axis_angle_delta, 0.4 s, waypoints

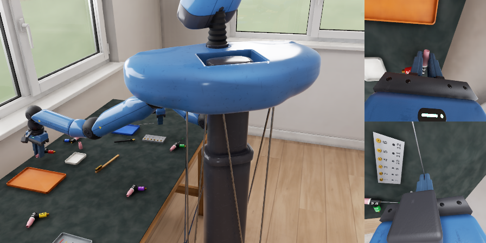R 589 164 70, 29 0 -96, 96 0 29, 1. L 418 780 50, 8 12 -99, 57 81 14, 18. Base. Camera -1102 322 897, 89 -15 -44, -18 -98 -3

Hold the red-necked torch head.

right position: 0.0 0.0 0.0; rotation: 1.00 -0.03 0.03 0.1; gripper: 0.0
left position: 6.1 -15.1 1.2; rotation: 0.12 -0.10 -0.99 21.0; gripper: 0.0
